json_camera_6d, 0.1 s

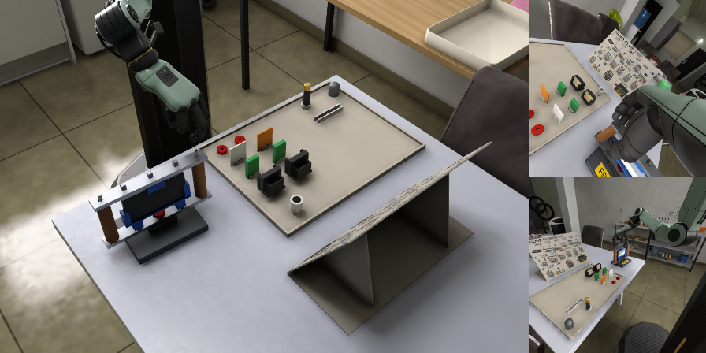R -178 -111 1223, 0 70 72, 85 38 -37, 45, tips 20 24 149, 31 88 150, 8 88 150, -13 48 79. Base. Camera 1778, 1 -70 -71
{"arm": {"position": [-0.178, -0.111, 1.223], "rotation": [0.524, -0.611, 0.593, 0.851, 0.375, -0.366], "gripper": 0.045, "thumb": [0.020, 0.024, 0.149], "index": [0.031, 0.088, 0.150], "middle": [0.008, 0.088, 0.150], "ring": [-0.013, 0.048, 0.079]}, "base": [0.000, 0.000, 0.000]}

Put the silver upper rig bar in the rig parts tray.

{"arm": {"position": [-0.204, -0.087, 1.184], "rotation": [0.651, -0.539, 0.534, 0.759, 0.462, -0.459], "gripper": 0.044, "thumb": [0.020, 0.024, 0.149], "index": [0.031, 0.087, 0.150], "middle": [0.008, 0.088, 0.150], "ring": [-0.014, 0.049, 0.079]}, "base": [0.000, 0.000, 0.000]}
